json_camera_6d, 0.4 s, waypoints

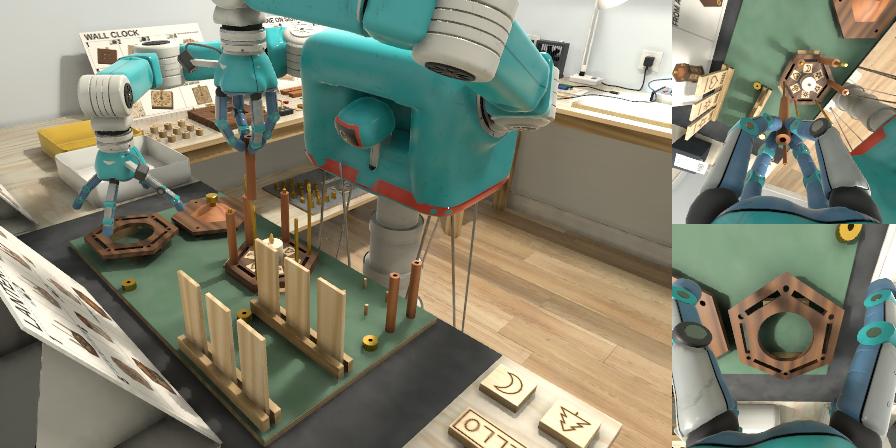R -379 -23 941, -2 87 49, -100 -2 1, 126, tips 0 -94 109, 94 0 110, 0 94 110, -94 0 110. L -125 -119 742, -2 88 48, -49 -43 76, 10, tips 0 11 123, 12 0 123, 0 -13 124, -12 0 123. Base. Camera 524, 2 -88 -48
{"right": {"position": [-0.379, -0.023, 0.941], "rotation": [-0.019, 0.487, -0.873, -1.000, -0.025, 0.008], "gripper": 0.126, "thumb": [0.000, -0.094, 0.109], "index": [0.094, 0.000, 0.110], "middle": [0.000, 0.094, 0.110], "ring": [-0.094, 0.000, 0.110]}, "left": {"position": [-0.125, -0.119, 0.742], "rotation": [-0.873, 0.216, -0.438, -0.488, -0.429, 0.760], "gripper": 0.010, "thumb": [0.000, 0.011, 0.123], "index": [0.012, 0.000, 0.123], "middle": [0.000, -0.013, 0.124], "ring": [-0.012, 0.000, 0.123]}, "base": [0.000, 0.000, 0.000]}

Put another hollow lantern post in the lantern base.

{"right": {"position": [-0.379, -0.023, 0.941], "rotation": [-0.019, 0.487, -0.873, -1.000, -0.025, 0.008], "gripper": 0.126, "thumb": [0.000, -0.094, 0.109], "index": [0.094, 0.000, 0.109], "middle": [0.000, 0.094, 0.109], "ring": [-0.094, 0.000, 0.109]}, "left": {"position": [-0.125, -0.108, 0.746], "rotation": [-0.873, 0.216, -0.438, -0.488, -0.429, 0.760], "gripper": 0.000, "thumb": [0.000, 0.007, 0.122], "index": [0.009, 0.000, 0.121], "middle": [0.000, -0.007, 0.122], "ring": [-0.009, 0.000, 0.122]}, "base": [0.000, 0.000, 0.000]}
